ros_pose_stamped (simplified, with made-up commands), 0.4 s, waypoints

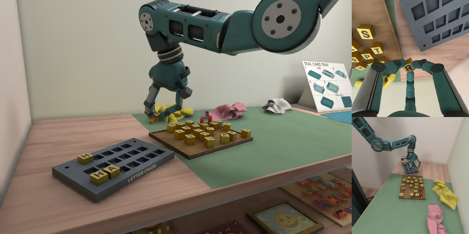R 547 18 97, 41 2 -91, 67 67 31, 19, tips 0 -21 152, 12 7 151, -17 10 152. Camera 109 419 248, 64 -72 -26, -73 -68 6
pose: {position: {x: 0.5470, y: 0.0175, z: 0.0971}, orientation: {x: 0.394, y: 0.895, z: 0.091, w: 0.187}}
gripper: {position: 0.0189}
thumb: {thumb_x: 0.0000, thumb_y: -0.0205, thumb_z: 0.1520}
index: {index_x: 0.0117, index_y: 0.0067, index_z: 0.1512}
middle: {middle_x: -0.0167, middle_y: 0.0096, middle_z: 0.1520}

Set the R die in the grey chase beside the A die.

pose: {position: {x: 0.5391, y: 0.0327, z: 0.1000}, orientation: {x: 0.514, y: 0.816, z: 0.158, w: 0.213}}
gripper: {position: 0.0040}
thumb: {thumb_x: 0.0000, thumb_y: -0.0115, thumb_z: 0.1481}
index: {index_x: 0.0049, index_y: 0.0029, index_z: 0.1474}
middle: {middle_x: -0.0059, middle_y: 0.0038, middle_z: 0.1470}
